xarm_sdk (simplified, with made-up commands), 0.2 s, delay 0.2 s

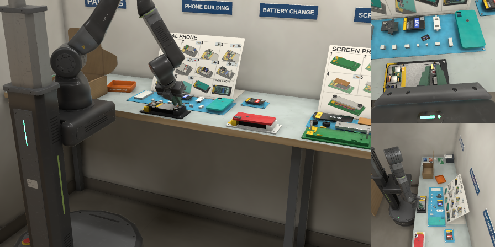R 323 -330 47, 59 -4 -81, -2 -100 3, 15. Camera -1311 -1083 646, 85 37 -36, 40 -92 0
arm.set_servo_cartesian([322.7, -330.0, 47.1, 178.0, -36.3, -0.2])
arm.set_gripper_position(112)

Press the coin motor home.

arm.set_servo_cartesian([322.0, -329.3, 49.0, 180.1, -36.3, -1.4])
